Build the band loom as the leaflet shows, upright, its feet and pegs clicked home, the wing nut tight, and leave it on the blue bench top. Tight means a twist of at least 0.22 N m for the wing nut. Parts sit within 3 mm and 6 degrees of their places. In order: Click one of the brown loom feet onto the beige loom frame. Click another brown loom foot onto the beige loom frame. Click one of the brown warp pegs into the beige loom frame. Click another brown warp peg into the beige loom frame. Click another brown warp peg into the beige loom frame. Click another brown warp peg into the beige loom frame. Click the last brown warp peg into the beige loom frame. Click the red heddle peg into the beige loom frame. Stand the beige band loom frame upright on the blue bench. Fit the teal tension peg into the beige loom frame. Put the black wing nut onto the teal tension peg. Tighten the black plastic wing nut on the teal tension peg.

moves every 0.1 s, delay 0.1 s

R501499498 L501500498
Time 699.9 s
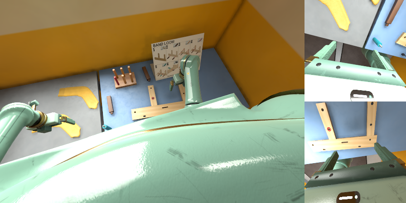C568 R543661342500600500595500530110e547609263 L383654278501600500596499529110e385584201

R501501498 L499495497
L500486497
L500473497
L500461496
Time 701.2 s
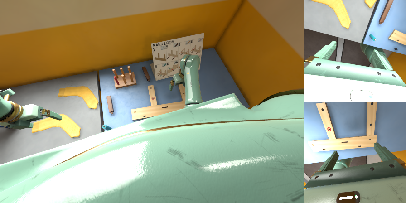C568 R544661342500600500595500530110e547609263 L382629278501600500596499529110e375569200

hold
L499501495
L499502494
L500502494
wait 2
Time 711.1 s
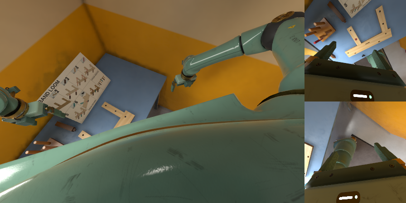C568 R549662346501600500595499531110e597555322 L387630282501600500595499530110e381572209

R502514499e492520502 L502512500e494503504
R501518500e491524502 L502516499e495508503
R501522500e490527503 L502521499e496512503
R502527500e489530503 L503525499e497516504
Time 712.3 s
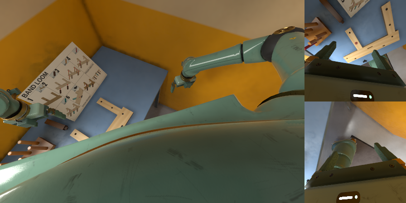C568 R549663345501600500595499530110e601563318 L387631281501600500595499530110e376564210

R501523500e490526505 L503522499e499520502
R501522500e490525505 L502521499e499519503
R502521499e490524506 L502520500e499518503
R502520499e491523506 L502519500e499518503
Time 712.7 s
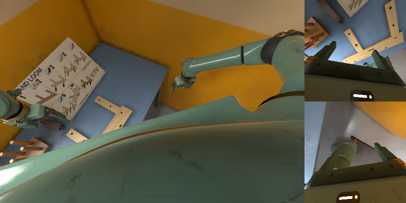C568 R549664344501600500595499530110e601563316 L387632281501600500595499530110e375562210

R502522499e490524506 L503520499e499519502
R501522500e490525506 L503520499e499519502
R501522500e491525506 L502520499e499519503
R501523499e491526505 L502522500e499520503
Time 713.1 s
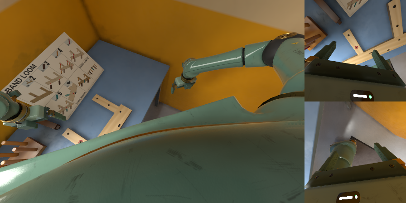C568 R549663343501600500595499530110e602564315 L387632280501600500595499530110e375560209

R501521500e491525506 L502520500e499519503
R501521500e492525506 L502519499e498519503
R502523499e492527505 L502522499e498520503
R502524499e492527505 L503522499e498520503
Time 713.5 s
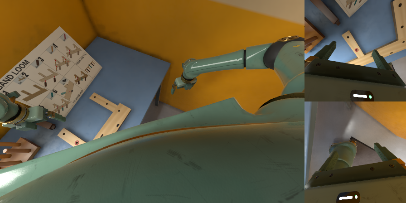C568 R549663341501600500595499530110e604566313 L388631278501600500595499530110e374559208

R502522500e492527505 L502521500e498518503
R501520500e493526505 L502518500e498517503
R501516500e495524505 L502514500e497515502
R501511500e495519504 L503510499e498510502
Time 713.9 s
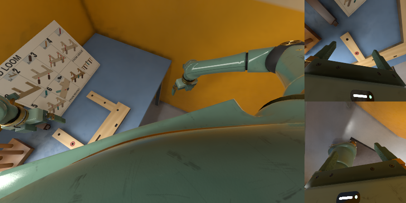C568 R550663339501600500595499530110e606567311 L388630276501600500595499530110e373557207

Re493512503
hold
hold
hold
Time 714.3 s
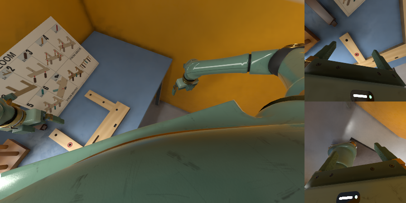C568 R550661339501600500595499530110e607567309 L388629275501600500595499530110e373554207

hold
hold
Le502507499
Le505515497
Le507521495
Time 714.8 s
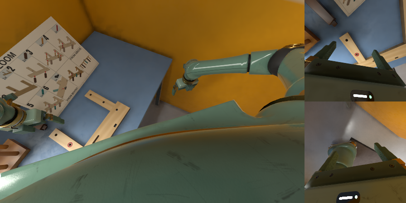C568 R550661339501600500595499530110e607567309 L388629275501600500595499530110e373555206

Le509524495
Le512528495
L502500500e515532496
Le518534497
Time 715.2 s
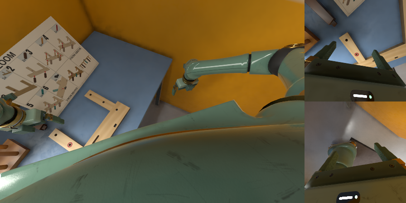C568 R550661339501600500595499530110e607567309 L388629275501600500595499530110e378567203

Le516528499
L502501499
hold
hold
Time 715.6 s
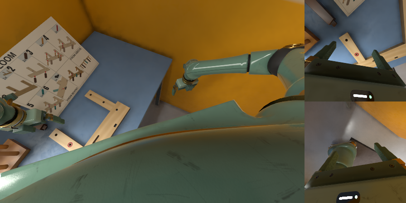C568 R550661339501600500595499530110e607567309 L388630275501600500595499530110e382573202

hold
L503500494501499496460
L505500487503498491460
L508500476505496485460e506495469
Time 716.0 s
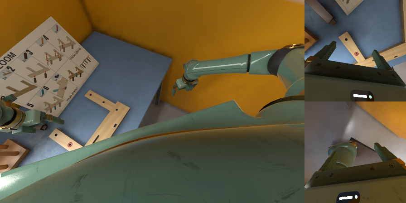C568 R550661339501600500595499530110e607567309 L389630273508600502595492531080e382571198

L508499466506494479474e513498459
L504498453504493475500e520500455
L497498443502494474500e523500459
L490499439499494476500e517495469
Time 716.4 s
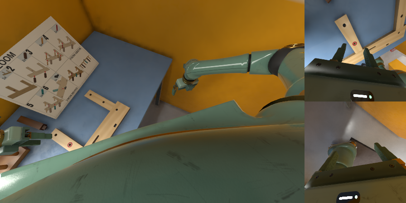C568 R550661339501600500595499530110e607567309 L390628258535593510586464537054e387570183

L484500438496495480500e506489482
L479501440492495485500e497484492
L476503441489494489500e490482500
L473506441486493493500e485483507
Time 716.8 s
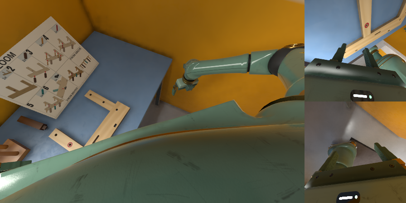C568 R550661339501600500595499530110e607567309 L380629230558581508568446549054e394564169

L471509441483492496500e482485512
L470511442480490499500e480488517
L470513444477488502500e481492520
L472515447476486505500
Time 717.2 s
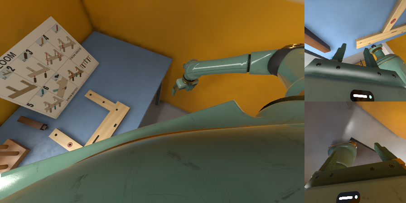C568 R550661339501600500595499530110e607567309 L367632209561579497559457568054e392559168

L474516450476485507500
L479515458478486508500
L485513467481488507500
L492513475486491506500
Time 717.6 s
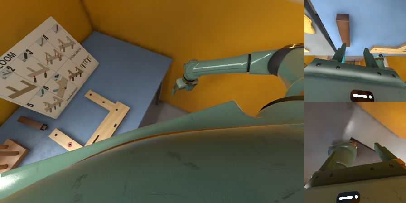C568 R550661339501600500595499530110e607567309 L355640189556581483543490590054e387557174

L496513482490493505500
L501512489
L504509496
L506505499
